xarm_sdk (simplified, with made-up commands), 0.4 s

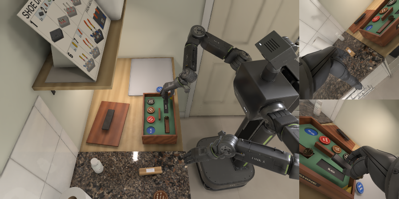R 524 -143 138, 15 3 -99, 98 -16 14, 17, tips 13 25 104, 20 55 105, 5 55 105, -9 34 48, -18 34 44. L 468 285 191, 0 0 -100, -97 25 0, 81, tips 13 10 103, 18 -89 104, 3 -90 105, -11 -90 102, -24 -88 86. Base. Camera 705 624 1088, -6 -62 -78, -99 14 -3
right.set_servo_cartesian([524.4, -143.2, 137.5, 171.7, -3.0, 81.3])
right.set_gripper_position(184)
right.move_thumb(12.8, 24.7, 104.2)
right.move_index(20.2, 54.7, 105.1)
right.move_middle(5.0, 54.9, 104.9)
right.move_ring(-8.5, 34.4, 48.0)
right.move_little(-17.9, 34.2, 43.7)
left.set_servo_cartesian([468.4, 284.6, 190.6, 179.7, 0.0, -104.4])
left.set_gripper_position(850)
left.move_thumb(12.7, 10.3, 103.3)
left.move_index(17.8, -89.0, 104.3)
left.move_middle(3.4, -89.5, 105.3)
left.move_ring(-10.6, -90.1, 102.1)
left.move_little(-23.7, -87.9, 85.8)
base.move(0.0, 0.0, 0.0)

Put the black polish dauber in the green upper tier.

right.set_servo_cartesian([532.3, -117.5, 95.7, 170.4, -3.5, 82.1])
right.set_gripper_position(29)
right.move_thumb(14.4, 37.2, 100.7)
right.move_index(19.5, 48.1, 103.4)
right.move_middle(5.0, 49.8, 103.1)
right.move_ring(-8.8, 34.6, 47.6)
right.move_little(-17.8, 35.1, 42.8)
left.set_servo_cartesian([468.4, 284.7, 190.6, 179.8, 0.0, -104.4])
base.move(0.1, -0.1, 0.0)
